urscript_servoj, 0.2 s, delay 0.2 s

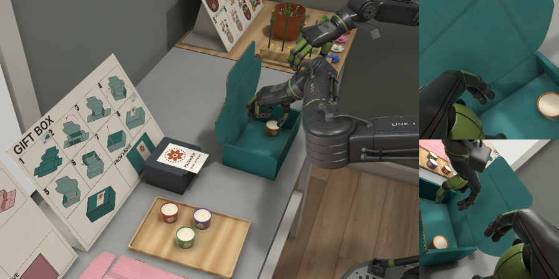R joints 44 56 -43 114 70 -48 -9, 508 -165 191, 31 18 -93, 57 75 34, 60, tips 15 10 124, 24 84 125, 6 84 125, -10 41 66, -22 39 59. L joints 79 20 -94 95 38 -77 84, 548 15 112, 7 1 -100, -100 -1 -7, 53, tips 15 -13 124, 24 -81 125, 6 -81 125, -10 -40 66, -22 -39 60. Torso joints 457. Base. Camera 265 1055 948, 30 -70 -65, -91 -41 1
servoj([0.7720, 0.9775, -0.7446, 1.9913, 1.2240, -0.8394, -0.1517]) # right
rq_move(97) # right
set_thumb([0.015, 0.010, 0.124]) # right
set_index([0.024, 0.084, 0.125]) # right
set_middle([0.006, 0.084, 0.125]) # right
set_ring([-0.010, 0.041, 0.066]) # right
set_little([-0.022, 0.039, 0.059]) # right
servoj([1.3842, 0.3447, -1.6407, 1.6641, 0.6591, -1.3374, 1.4733]) # left
rq_move(114) # left
set_thumb([0.015, -0.013, 0.124]) # left
set_index([0.024, -0.081, 0.125]) # left
set_middle([0.006, -0.081, 0.125]) # left
set_ring([-0.010, -0.040, 0.066]) # left
set_little([-0.022, -0.039, 0.060]) # left
set_torso([0.457])
set_base([0.000, 0.000, 0.0000])

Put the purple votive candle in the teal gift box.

servoj([0.7727, 0.9796, -0.7435, 1.9914, 1.2272, -0.8401, -0.1530]) # right
set_index([0.024, 0.085, 0.125]) # right
set_middle([0.006, 0.085, 0.125]) # right
set_little([-0.021, 0.039, 0.059]) # right
servoj([1.4070, 0.6372, -1.6650, 1.8143, 0.6805, -1.2195, 1.3884]) # left
rq_move(107) # left
set_thumb([0.015, -0.012, 0.124]) # left
set_index([0.023, -0.082, 0.125]) # left
set_ring([-0.010, -0.041, 0.065]) # left
set_little([-0.021, -0.039, 0.060]) # left
set_base([0.000, 0.000, 0.0001])
